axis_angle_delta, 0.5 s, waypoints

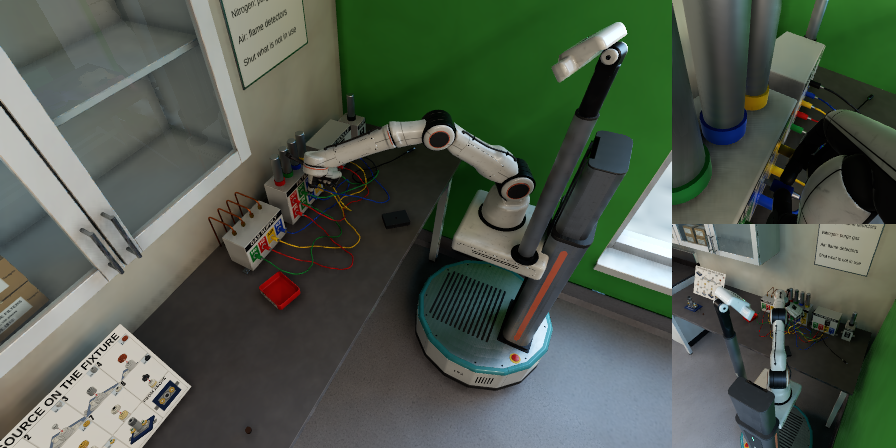R 767 216 944, 33 9 -94, 3 -100 -9, 0, tips 26 53 154, 26 81 156, 9 64 88, -15 61 79, -32 59 72. Base. Camera -6 1182 2049, 39 -55 -73, -86 -51 -7

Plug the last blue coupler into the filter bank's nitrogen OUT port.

position: 0.8 0.0 0.1; rotation: 0.16 -0.74 0.65 0.9; thumb: 0.5 3.2 -2.0; index: 0.7 -3.0 -2.1; middle: 0.0 0.0 -0.1; ring: 0.0 0.1 -0.1; little: 0.0 0.1 -0.1
base: 0.0 0.0 0.0
